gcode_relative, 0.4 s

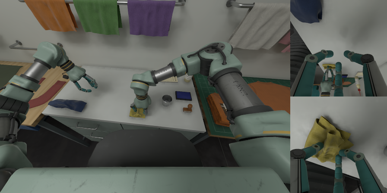R 405 10 440, -1 -5 -100, -11 -99 5, 31, tips 0 -52 146, 8 5 146, -8 5 147. L 525 334 528, -4 -38 -92, 91 37 -19, 32, tips 0 24 147, 21 -12 147, -21 -12 147. Base. Head 0 52. Camera 102 2 973, 62 0 -79, 0 -100 0

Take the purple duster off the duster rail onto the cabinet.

T1 G91 G1 X1.6 Y-3.2 Z26.3 A0.5 B-1.0 C-4.0 S32.0
T2 G91 G1 X0.0 Y0.0 Z0.0 A0.0 B0.0 C0.0 S32.4
